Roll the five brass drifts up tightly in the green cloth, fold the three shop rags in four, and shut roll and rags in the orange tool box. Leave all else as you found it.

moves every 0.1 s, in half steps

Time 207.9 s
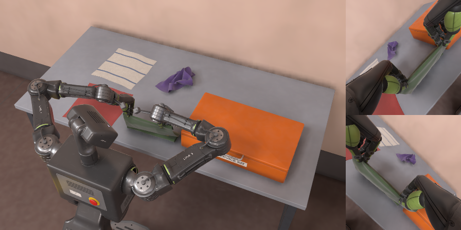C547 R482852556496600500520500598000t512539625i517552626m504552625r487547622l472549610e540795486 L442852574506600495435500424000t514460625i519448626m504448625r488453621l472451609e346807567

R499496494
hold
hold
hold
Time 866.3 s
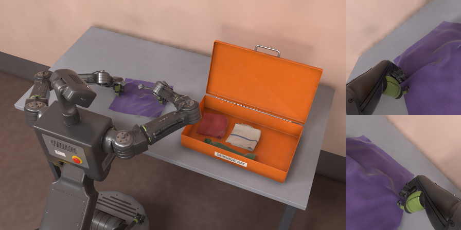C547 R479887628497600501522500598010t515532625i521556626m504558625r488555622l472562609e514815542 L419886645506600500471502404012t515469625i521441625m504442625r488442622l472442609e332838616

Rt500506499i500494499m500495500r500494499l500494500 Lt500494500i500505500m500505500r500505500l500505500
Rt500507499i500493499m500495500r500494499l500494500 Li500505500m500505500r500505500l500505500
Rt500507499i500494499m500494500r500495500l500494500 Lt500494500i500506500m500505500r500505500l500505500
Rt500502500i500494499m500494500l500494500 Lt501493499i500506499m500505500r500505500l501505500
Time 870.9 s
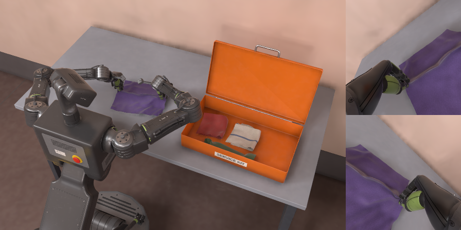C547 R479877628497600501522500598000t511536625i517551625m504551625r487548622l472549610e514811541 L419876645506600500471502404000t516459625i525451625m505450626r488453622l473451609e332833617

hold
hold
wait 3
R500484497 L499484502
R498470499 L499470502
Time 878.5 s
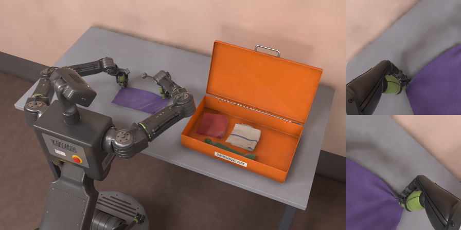C547 R482884635492599489532514594000t513536625i520550625m504552626r487549622l472550609e508813550 L423884658501599487462488408000t515459625i525450626m504450626r488452622l472450609e339834618

R500496500t503495499i502513501m500513500r499521502l499519501 L500496500t499510499i497488500m499487500r499482500l499482501
Rt502489500i501518501m500516500r500514500l500520500 Lt500516500i498483500m500483500r500485500
Rt501486500i501519499m500514500r501508499l501513499 L498496499t501518501i499482499m501485500r501491499l500489500
Rt500492501i501510499m500506500r501505498l501506499 Lt500510501i499490500m500492500r501493500l501493499
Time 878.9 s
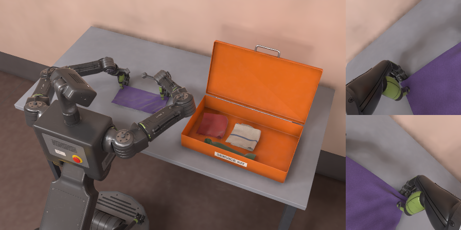C547 R482884635492599489532514594027t515526624i521568626m504568625r487564622l472569609e508813550 L423884659501599487462488408027t515474624i522432625m504432625r488436621l472433610e340834618

Ri500503499 Lt500503500i499497500m500498500r500495500
hold
hold
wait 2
R498496499 L500496500
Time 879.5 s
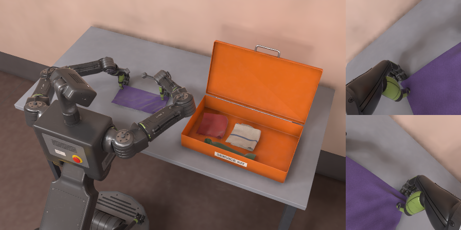C547 R482884635492599489532514594028t515525625i521569625m504568625r488569621l472571609e508813550 L423884659501599487462488408028t515475624i521431625m504432625r487431621l472429609e340834618

R500496500
L500496500
hold
R498496499
L501496498
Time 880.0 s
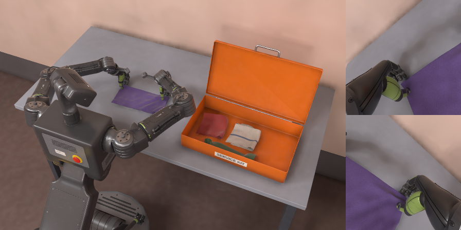C547 R482884636492599489532514594028t515525625i521569625m504568625r488569621l472571609e508813550 L423884659501599487462488408028t515475624i521431625m504432625r487431621l472429609e340834618

R500496500
L500496500
hold
hold
hold
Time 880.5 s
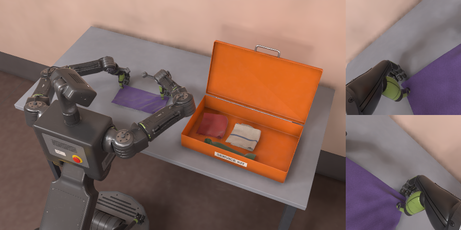C547 R482884636492599489532514594028t515525625i521569625m504568625r488569621l472571609e507813550 L423883659501599487462488408028t515475624i521431625m504432625r487431621l472429609e340834618

R498480499 L500480497
R498462499500498500500 L500462497500502500500
R500452497500494500500 L498454499500506500500
R499458494501490498500 L497458498500510500500
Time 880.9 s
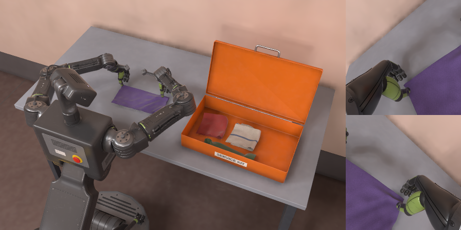C547 R482879636492599488531514594028t515525625i521569625m504568625r488569621l472571609e508810549 L423878659501599487461488409028t515475624i521431625m504432625r487431621l472429609e340831618

R498468496503480500500 L498468499500520497500
R496480495503470500500 L500480500501530496500
R496486495504464501500e509498487 L500486500501536496500
R493488493504464501500 L500488497499536494500
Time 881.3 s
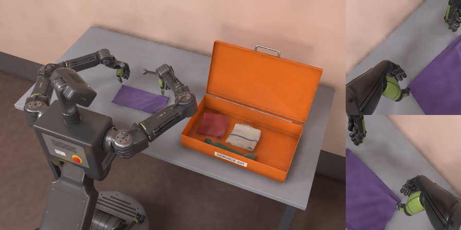C547 R481873635494599490510511599028t515525625i521569625m504568625r488569621l472571609e510809547 L423872659500599487443489419028t515475624i521431625m504432625r487431621l472429609e337830618

R492488490504464501500 L500488497499536494500e493496500
R489488488504464501500 L501490498500536497500
R489490485506466499500 L504490498501536496500
R487492484503466500500 L503490495499536494500
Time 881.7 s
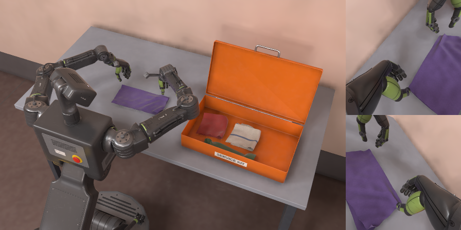C547 R479871633497600492484507598028t515525625i521569625m504568625r488569621l472571609e512810544 L424871659499599487423491437028t515475624i521431625m504432625r487431621l472429609e336830618

R488492482503464500500 L502490497501536496500
R487492481504464501500 L502492497501536496500
R483494478504464501500 L503494495500536497500
R483492476503464500500 L505494496500536497500
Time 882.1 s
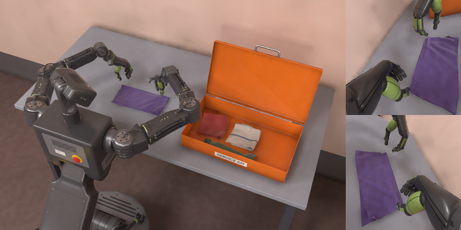C547 R477870630499600494459505591028t515525625i521569625m504568625r488569621l472571609e514813541 L424869659499599487408494460028t515475624i521431625m504432625r487431621l472429609e338831618

R481492475503464500500 L505492496499536494500
R480494473504464501500 L505494496499536494500
R478496472504466501500 L506494495501536496500
R479496471504466501500 L506494495501536496500
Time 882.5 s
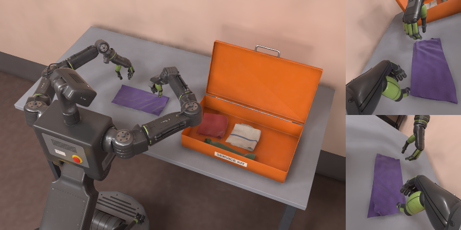C547 R473869624500600497436502577028t515525625i521569625m504568625r488569621l472571609e516815539 L426868658498599487401497487028t515475624i521431625m504432625r487431621l472429609e344831619

R477496469503464500500 L506494495501536496500
R476494468504464498500e502502497 L506496495501536496500
R473496466503464500500e502502497 L505498496500536497500
R473496466504466501500e502504497 L505496496500534497500
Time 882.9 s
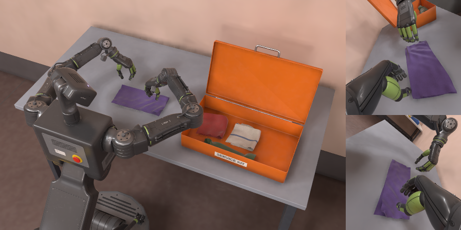C547 R468868618502600501418501557028t515525625i521569625m504568625r488569621l472571609e516817538 L427868658498599487401500514028t515475624i521431625m504432625r487431621l472429609e352830618

R474500467503470500500 L506498495500530497500
R479496471503476500500 L506496495501526496500
R482498477502480501500 L503498495501520498500
R487498484502486501500 L501498496501514498500
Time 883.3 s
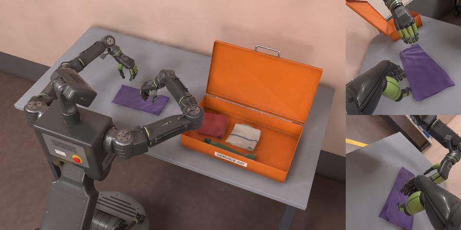C547 R463868612501600504408500540028t515525625i521569625m504568625r488569621l472571609e517818536 L429868657498599488406502533028t515475624i521431625m504432625r487431621l472429609e361828618

R491498491500492500500 L500498497500508500500
hold
R498498499
hold
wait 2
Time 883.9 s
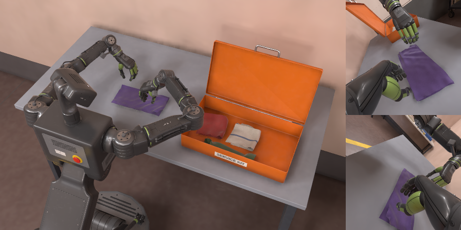C547 R462868611501600504407499536028t515525625i521569625m504568625r488569621l472571609e517818537 L429868657497599488407502537028t515475624i521431625m504432625r487431621l472429609e363827617

hold
R498500499
hold
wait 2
R489498502t500492499i500508500m500509500r500508500l501508500 L506502495t500508500i500492500m500491500r500491500l500491500
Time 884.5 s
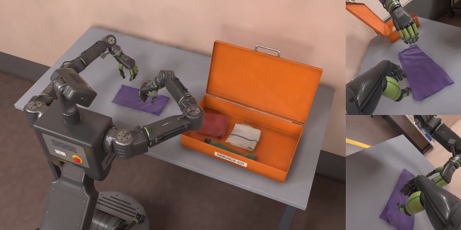C547 R462868611501600504407499537028t515525625i521569625m504568625r488569621l472571609e517818537 L429868657497599488407502536028t515475624i521431625m504432625r487431621l472429609e363827617

R478502507 L519506491501500498500
R469506510497500500500t500493500m500507500r500507500 L530512489r500493500
R465510512l500502500 L535516488503500500500
R462512512 L538516485503500500500
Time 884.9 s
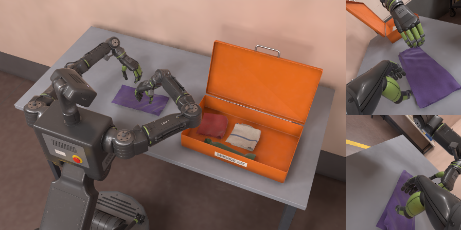C547 R457870614500600502407500537045t515517624i521576625m504577625r488577621l473579609e514819541 L435871655498599488407502537044t515483624i521423625m504423625r487423622l472421609e368828616

R465514512499500502500 L532514486504500498500
R469516510 L528510488
R470518508497500500500 L525510488503500500500
R473520508e483502525 L521508491503500500500
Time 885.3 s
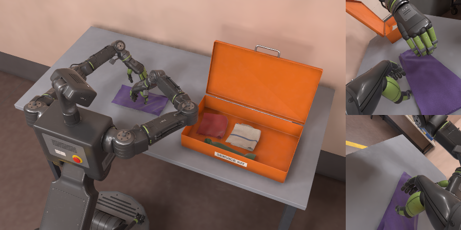C547 R451873616500600501407499537045t515517625i521576625m504577625r488577621l473579609e511821546 L442873653498599490407502537045t515483624i521423625m504423625r487422622l472420609e373829614

R475522507 L516508492503500500500e513496495
R478522507499500502500 L510504492
R481520506 L508498496502500497500
R483528503497500500500
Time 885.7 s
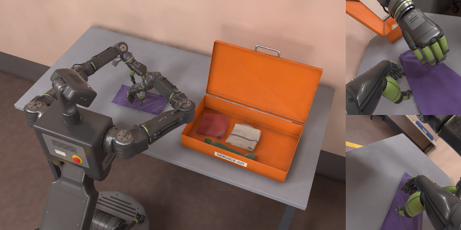C547 R445879618499600499407499536045t515517625i521576625m504577625r488577621l473579609e508822550 L446875652499600492407502537045t515483624i521423625m504423625r487422622l472420609e374829614

R486526502
R489526502
R492524501
R494518501
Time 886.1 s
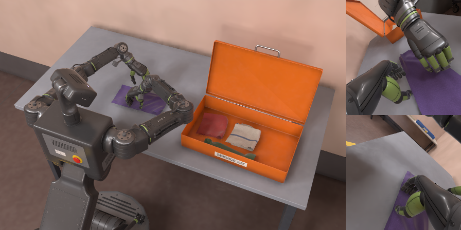C547 R443885619499600498407500537045t515517625i521576625m504577625r488577621l473579609e506826551 L446875652499600492407502537045t515483624i521423625m504423625r487422622l472420609e374829614

R497512500
hold
hold
hold
hold
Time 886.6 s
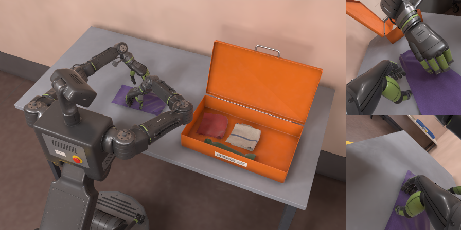C547 R443886619499600499407500537045t515516625i521576625m504577625r488577621l473579609e506826552 L446875652499600492407502537045t515483624i521423625m504423625r487422622l472420609e374829614

R498504499t500501499
R499504502
R502504504
R503504507i500501501
R503504507
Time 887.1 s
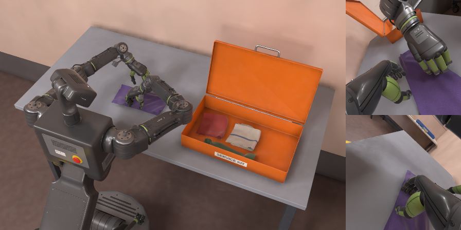C547 R443887620499600499407500537044t516517624i521576625m504577625r488577621l473579609e505827552 L446875652499600492407502537045t515483624i521423625m504423625r487422622l472420609e374829614

R503502507
R503504507t499500501
R503504507
R504504505
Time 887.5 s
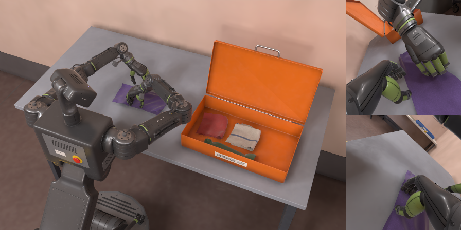C547 R444886622499600499407499537044t516517624i521577626m504577625r488577621l473579609e504827553 L446875652499600492407502537045t515483624i521423625m504423625r487422622l472420609e374829614

R504504505
Ri500500499
R502504501t498499500
R502504501
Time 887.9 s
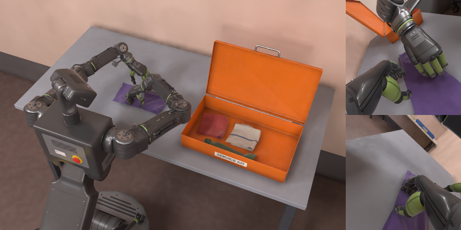C547 R444886623499600498407500537044t516518625i521577625m504577625r488577621l473579609e504827554 L446875652499600492407502537045t515483624i521423625m504423625r487422622l472420609e374829614

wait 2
Rt498498500
hold
R500500497
R500494497
R500490497m500501501
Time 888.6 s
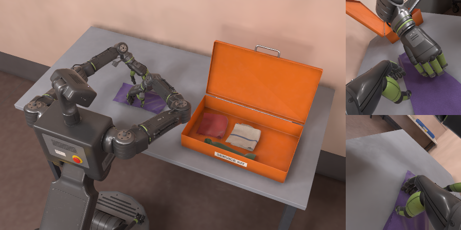C547 R444886623499600498407500537045t514516624i521577625m504577625r488577621l473579609e504827554 L446875652499600492407502537045t515483624i521423625m504423625r487422622l472420609e374829614

R498486496
R497488490t501500500m500499500
R495490487t501501500
R493492485m500499499
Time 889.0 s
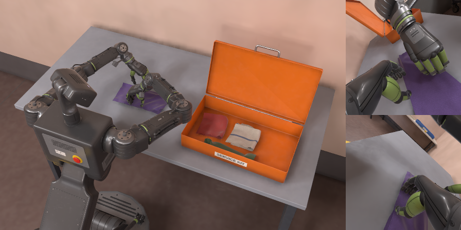C547 R444884622499600499407500537046t514516625i521577625m504577626r488577621l473579609e505826553 L446875652499600492407502537045t515483624i521423625m504423625r487422622l472420609e374829614

R493494485
R493496485
R495498489
R497498493
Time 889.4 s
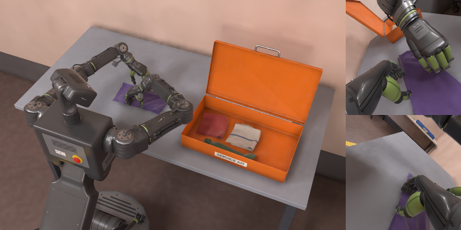C547 R443884619499600499407500537045t514517625i521577625m504577625r488577621l473579609e506826551 L446875652499600492407502537045t515483624i521423625m504423625r487422622l472420609e374829614

hold
hold
R499498502 L503498495502496501500
R501498506 L509500494502490501500
